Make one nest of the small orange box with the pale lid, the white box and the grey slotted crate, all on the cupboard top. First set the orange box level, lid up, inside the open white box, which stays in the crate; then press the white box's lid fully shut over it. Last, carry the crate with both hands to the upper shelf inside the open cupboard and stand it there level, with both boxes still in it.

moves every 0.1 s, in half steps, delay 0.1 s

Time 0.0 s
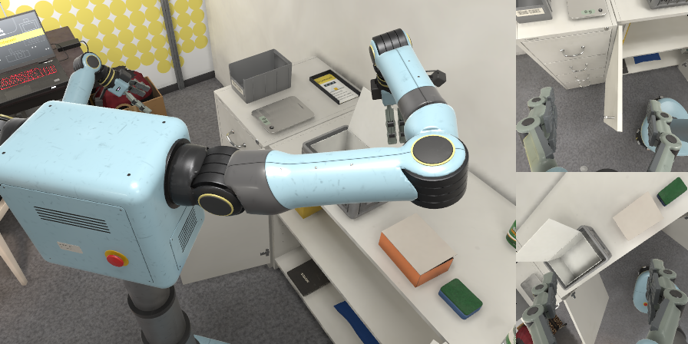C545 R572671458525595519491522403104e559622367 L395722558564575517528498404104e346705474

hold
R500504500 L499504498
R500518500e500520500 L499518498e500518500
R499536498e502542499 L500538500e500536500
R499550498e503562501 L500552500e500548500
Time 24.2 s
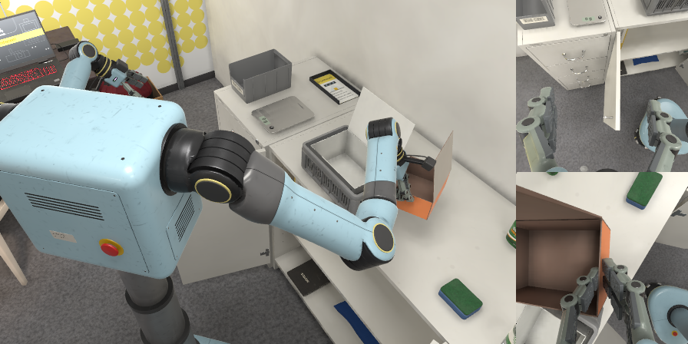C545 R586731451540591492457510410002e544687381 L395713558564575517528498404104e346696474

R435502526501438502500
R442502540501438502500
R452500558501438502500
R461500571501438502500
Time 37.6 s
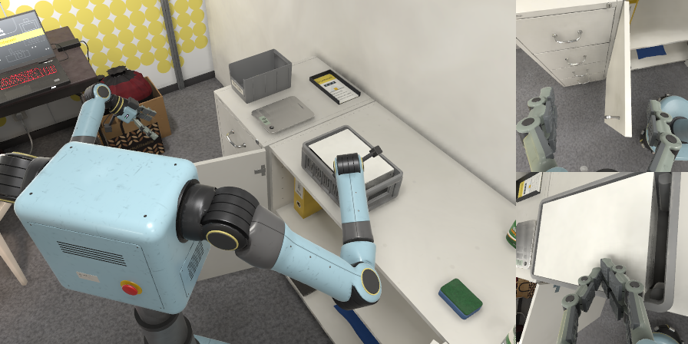C545 R557749494517574565555548432000e543725379 L394750558564575517528498404104e345732474

hold
hold
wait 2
R508492498503506505500
R515484494504512512500
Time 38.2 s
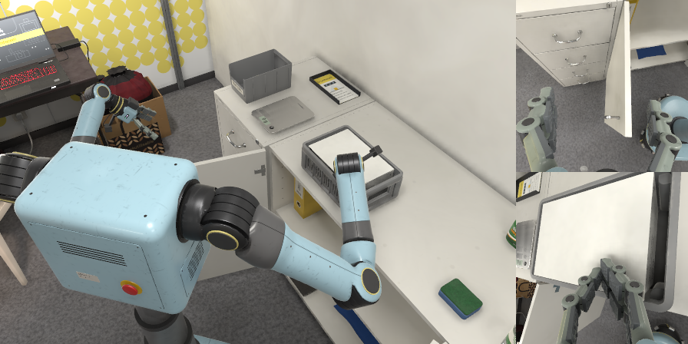C545 R557749494517574565555548431000e543725379 L395750558564575517528498404104e345732474

R527474490507522521500
R532468487510532531500
R536470483510542544500
R533476478509548554500
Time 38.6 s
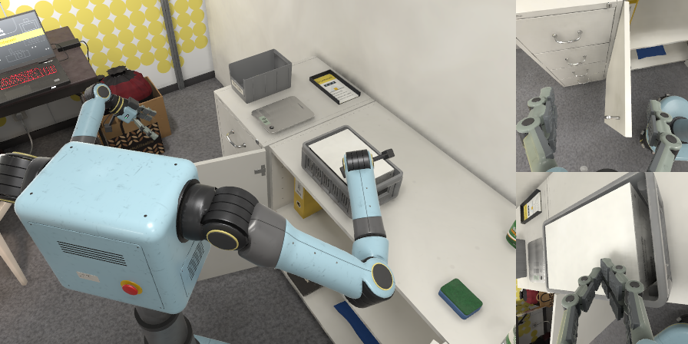C545 R563744492515574566532559426000e548718377 L395750558564575517528498404104e345732474

R530484475506550562500
R525492475504552566500
R519498476500552568500
R515500478499552566540
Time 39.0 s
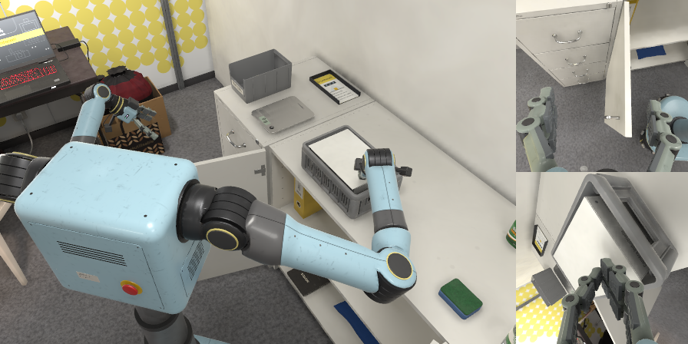C545 R569742487505577564476563426000e555703372 L395750558564575517528498404104e345732474

R514502479497552567540
R512504480497552567540
R513502482497552567532
R512502484497552567500
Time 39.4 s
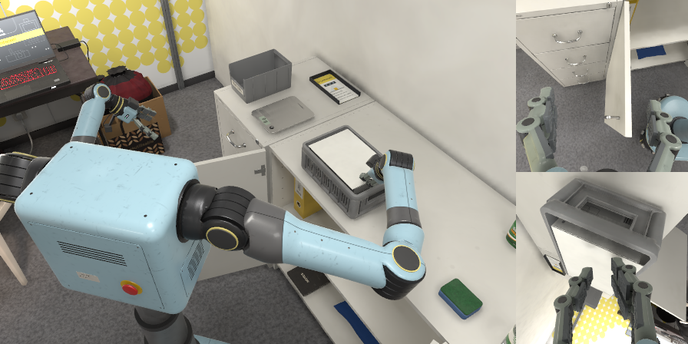C545 R572742483491577563426537444033e558696370 L395750558564575517528498404104e345732474

R511502487497552567500
R513502491499552566500
R516502491499552566500
R519502492500552568500
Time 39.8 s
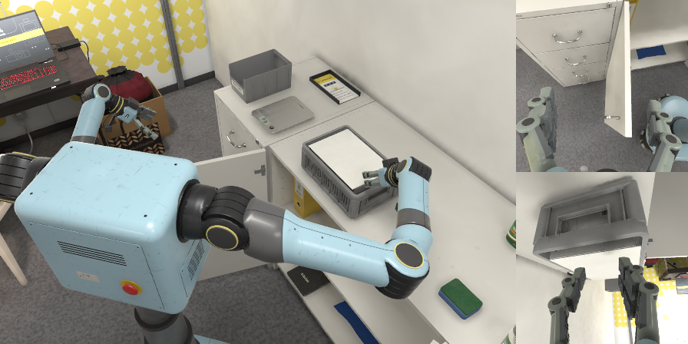C545 R574743481479571567403493477044e559692369 L395750558564575517528498404104e345732474

R520504491502550567500
R523508492504550566500
R526512493503552564500
R527516495503554564500
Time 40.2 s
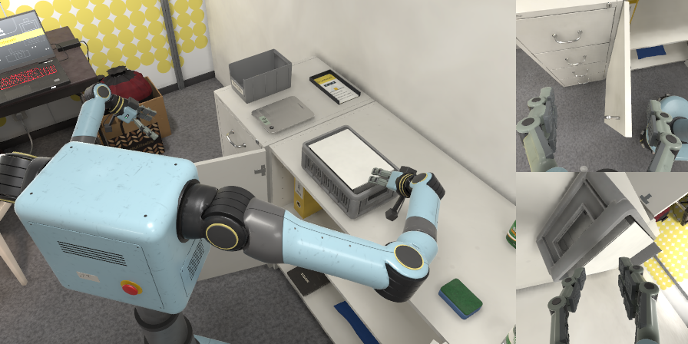C545 R579744480473559576416447511044e558693367 L395750558564575517528498404104e345732474

R528522494504554562500
R528528492506552558500
R519534492505546547500
R511536494504538537500
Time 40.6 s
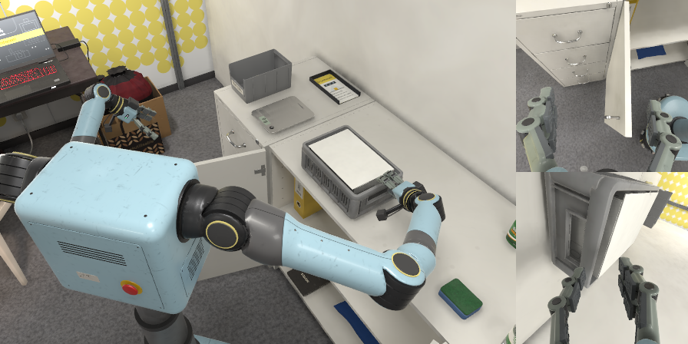C545 R585749478481547586455417535044e557696365 L395750558564575517528498404104e345732474

R503530496502528524500
R499522498500518513500
R499512498500508504500
hold
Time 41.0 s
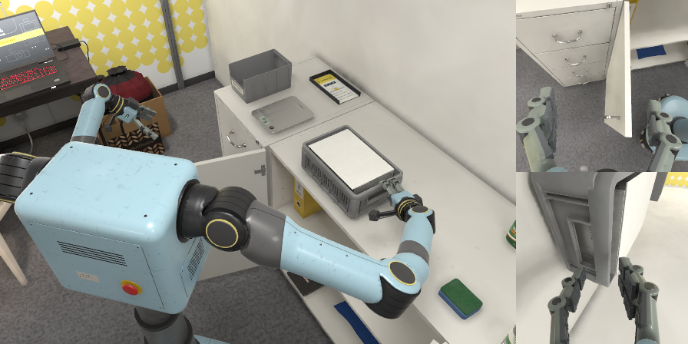C545 R586755478490544589476412540044e554700363 L395750558564575517528498404104e345732474

R500500500500500500500
hold
hold
R491504509
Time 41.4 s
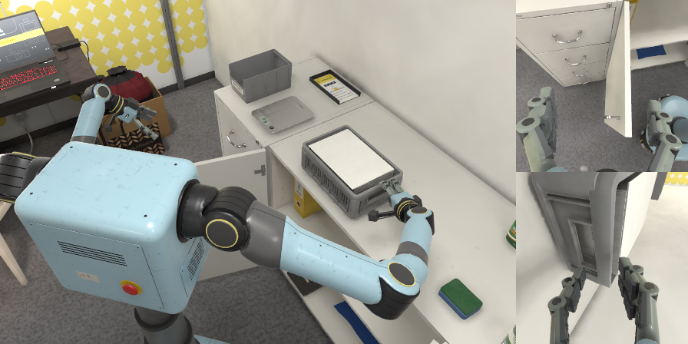C545 R586755478490543589476412540044e554701363 L395750558564575517528498404104e345732474

R484510520
R481514528
R481514528
R484514525
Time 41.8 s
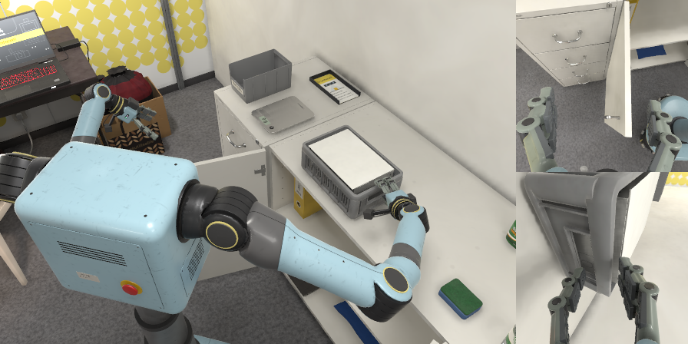C545 R583757482490544589476412540044e552707364 L395750558564575517528498404104e345732474

R486512521
R493508513
hold
hold
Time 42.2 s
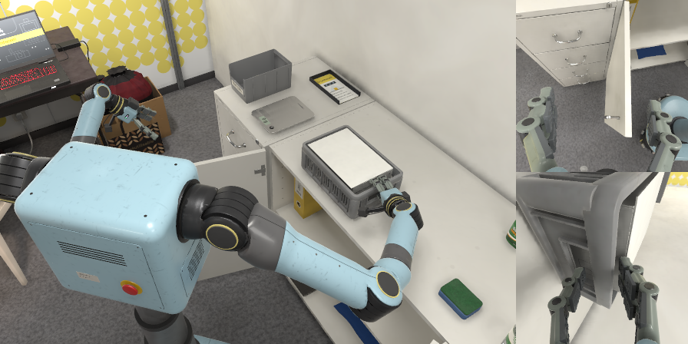C545 R580760486490543589476412540044e549714367 L395750558564575517528498404104e345732474

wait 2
R500500500500500500460
R500500500500500500460
R499498498500500500460
R499498498500500500469
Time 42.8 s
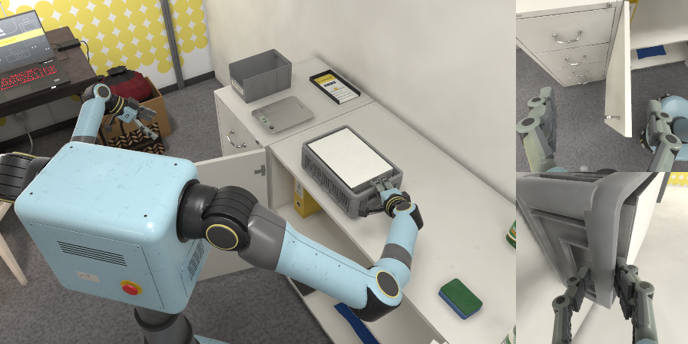C545 R580760486490544589476412540031e549714368 L395750558564575517528498404104e345732474

hold
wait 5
R499496498
hold
hold
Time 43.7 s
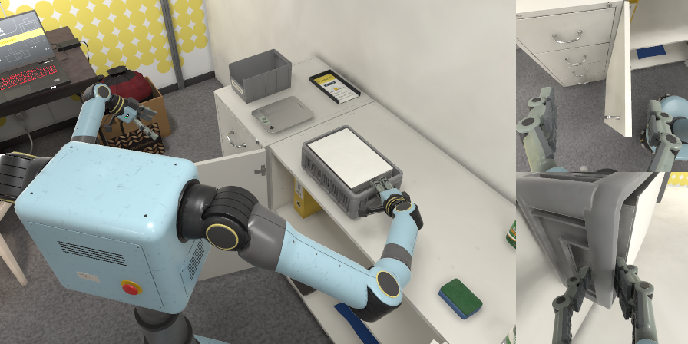C545 R580760486490544589476412540030e549714367 L395750558564575517528498404104e345732474

R493498508500494500500 L515502499494496494460
R486498521500488500500 L536506499489492488460
R479498536500478500500 L564512500479486477460
R473498546500472500500 L586516499472480469460
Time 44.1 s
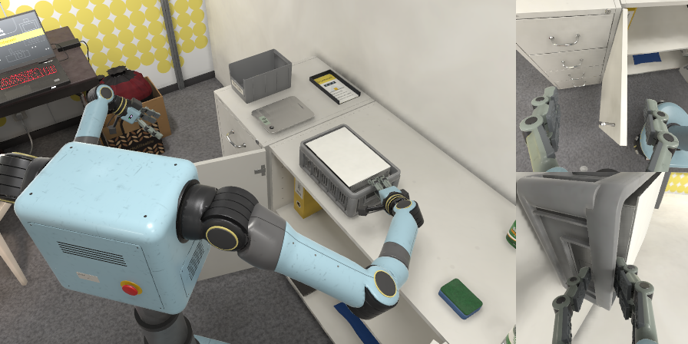C545 R579760488485544589474412539030e548716370 L400751558567572515531491405093e347733474

R467498552500470500500 L606516495462474463460
R461498550501468502500 L615516490456472460471
R460498549501468502500 L619512489453474459500
R456498549501468502500 L620512486450474461500
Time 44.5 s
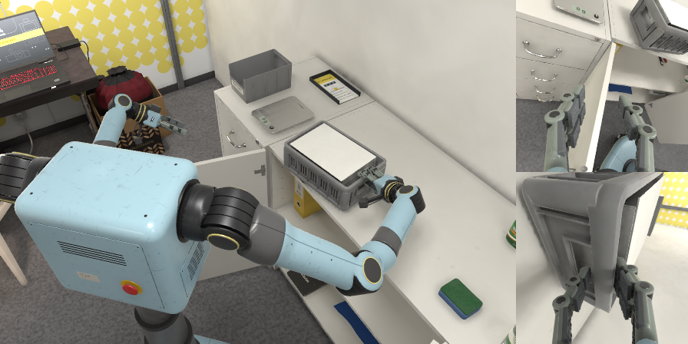C545 R572759499465545582465412533030e544723386 L421754557582556510540457419044e358734474

R451498549503470501500 L619508481446474463500
R446498547503470501500 L617508478444476464500
R443498546501470502500 L616506474443478465500
R440498546501470502500 L615504473442480468500
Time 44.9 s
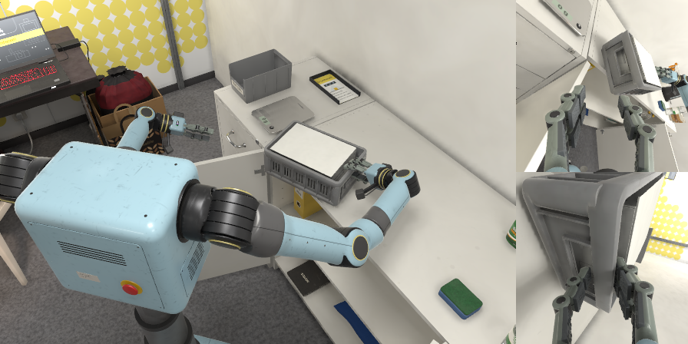C545 R562759508447545572458412524030e540725405 L446756554593536508535421449044e371735472

R440498541501472502500 L603502472445482473500
R442498536501474502500 L588500473452486478500
R452498526501480502500 L562500480465490485500
R467498518501486502500 L541500487476494490500
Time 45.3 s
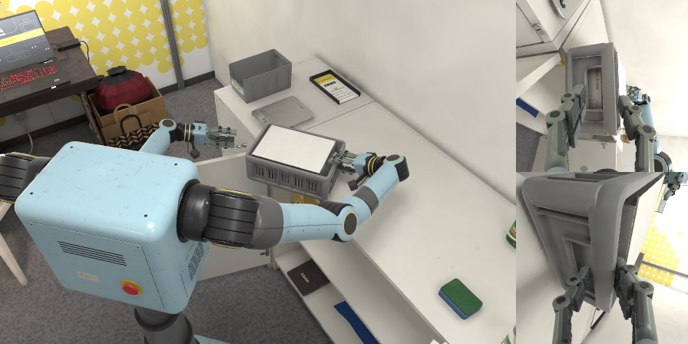C545 R550759516433545560454412515030e536721422 L466757548597521508522403485044e383734470

R483498507 L517500493488496495500
hold
L499498498
hold
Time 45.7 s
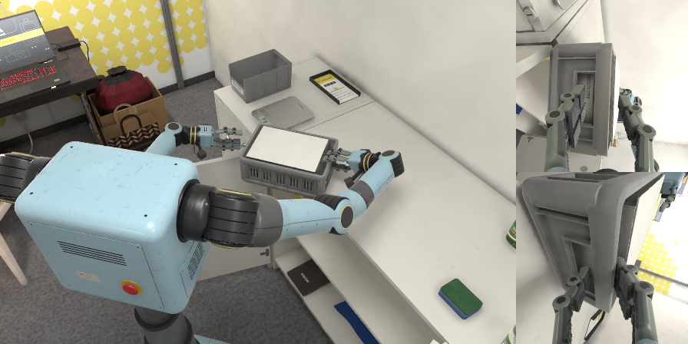C545 R547759518431545557454412513030e534719427 L470757547598518509519402493044e386734469

L504500498
L514504492
L528508485
L535510481
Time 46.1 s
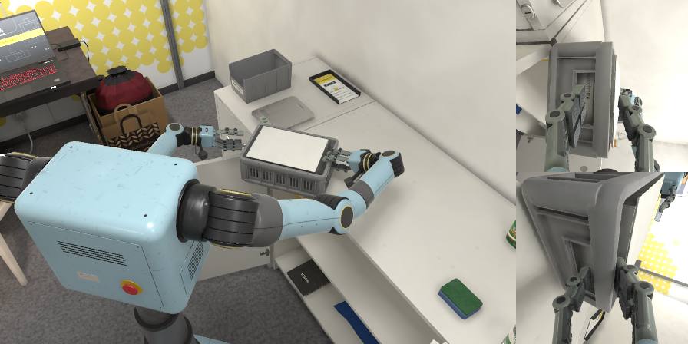C545 R547759518431545557454412513030e534719427 L472758547598518509519402493044e387734469

L535510481
L534508484
L529506487
L519502492
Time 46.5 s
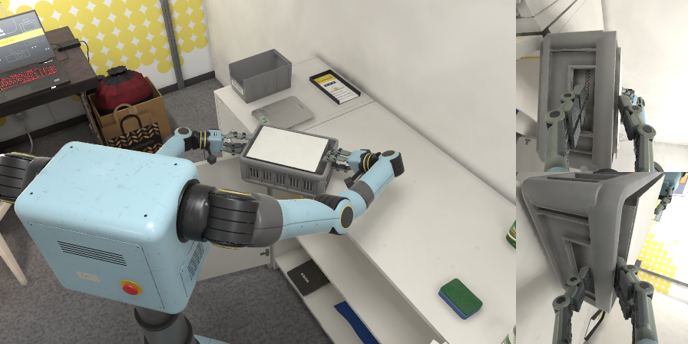C545 R547759518431545557454412513030e534719427 L479760543598518509519402493044e391733467

hold
hold
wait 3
L497500499
hold
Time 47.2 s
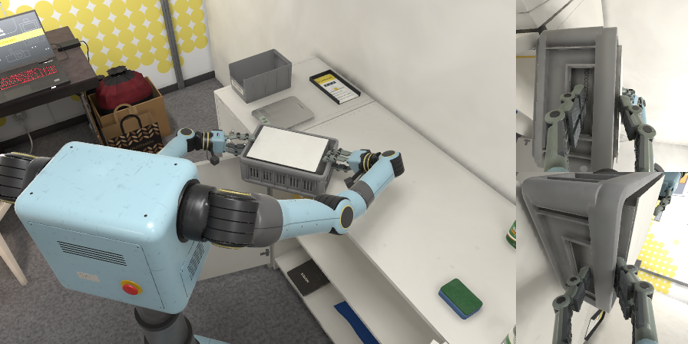C545 R547759518431545557454412513030e534719427 L481760543598518509519402493044e392732467

L499498498
hold
hold
L499500498500500500460
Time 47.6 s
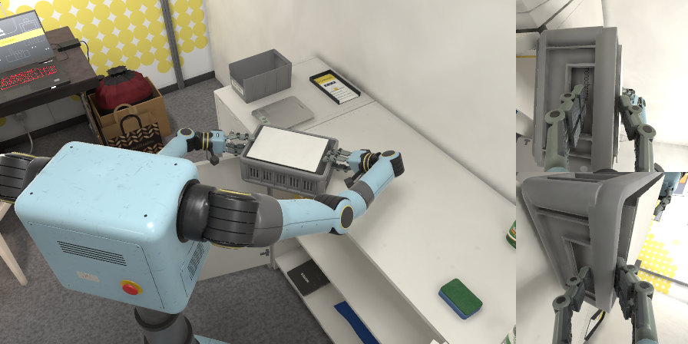C545 R547759518431545557454412513030e534719427 L481760543598518509519402493044e392732467

L499500498500500500460
L499498498500500500460
L500498500502500499467
hold
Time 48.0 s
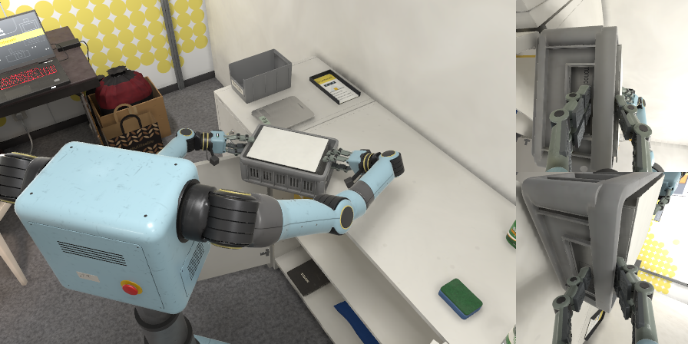C545 R547759518431545557454412513030e534719427 L481760542598518509519402493031e392733467

hold
hold
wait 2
R492490493 L490490494
R482482487 L477480487
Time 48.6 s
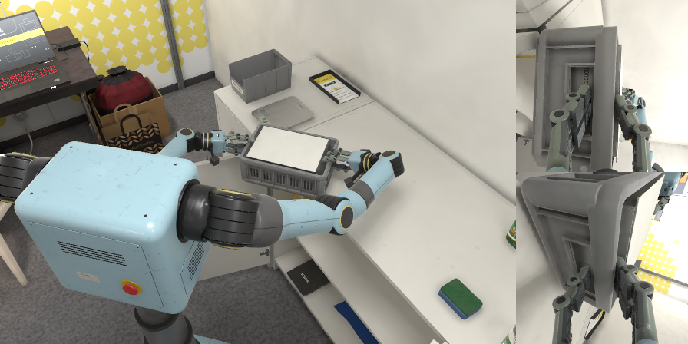C545 R547759518431545557454412513030e534719426 L481760543598518509519402493031e392732467

R469472480 L466470479
R461470473 L458470473
R448478467501498502500 L443480465502498499500
R433488459 L429488456
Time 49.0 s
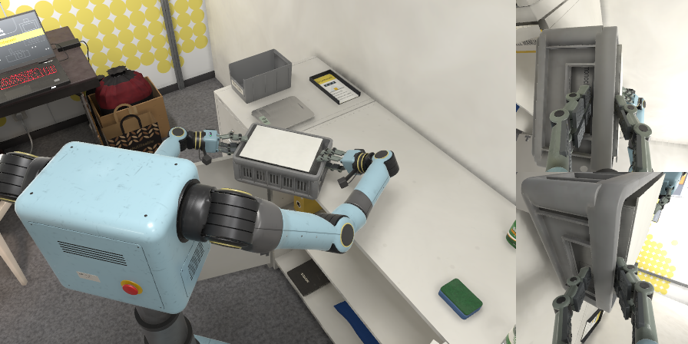C545 R540755514431545557454412513030e534726417 L474755538598519509519402493031e389739460

R421492449 L416494450
R414492446501498502500 L409496444501500497500
R412494445501496502500 L408498443501498497500
R412494445 L408496443
